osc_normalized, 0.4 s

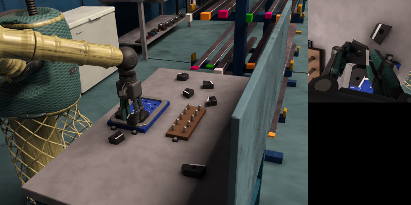R 615 -289 95, 0 -1 -100, -97 23 0, 47. Base. Camera 1036 -1236 687, -29 84 -47, 95 29 -8

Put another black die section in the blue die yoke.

[0.037, 0.649, -0.001, 0.008, 0.001, 0.087, 0.37, 0.000, 0.000, 0.000]
